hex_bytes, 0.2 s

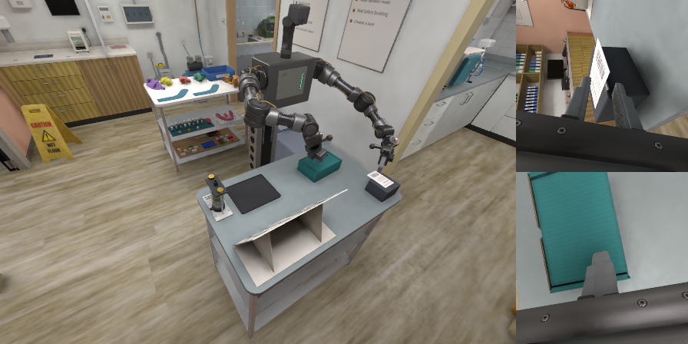R 361 713 920, 41 87 29, 58 0 -82, 0. L 716 750 917, -51 29 -81, 27 95 17, 30. Base. Camera 1659, 3 66 75, 100 -4 0

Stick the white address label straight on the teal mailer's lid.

800800800800800800FEE8538098BD8137EA7F3BA4800800800
